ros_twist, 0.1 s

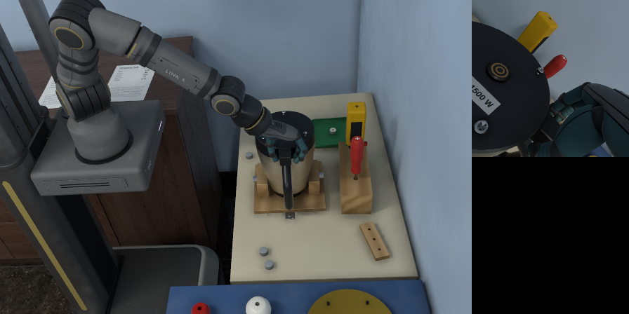R 520 -103 189, 0 0 -100, 100 1 0, 32, tips 13 16 105, 18 60 105, 3 61 105. Base. Camera 550 -928 952, -13 73 -67, 99 6 -13

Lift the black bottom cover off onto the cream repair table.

twist: {linear: {x: 0.000, y: 0.000, z: 0.000}, angular: {x: 0.00, y: 0.00, z: 0.00}}
gripper: {position: 0.024}
thumb: {thumb_x: 0.000, thumb_y: 0.011, thumb_z: 0.000}
index: {index_x: 0.000, index_y: -0.016, index_z: 0.000}
middle: {middle_x: 0.000, middle_y: -0.016, middle_z: 0.000}
cmd_vel: {linear: {x: 0.000, y: 0.000}, angular: {z: 0.00}}
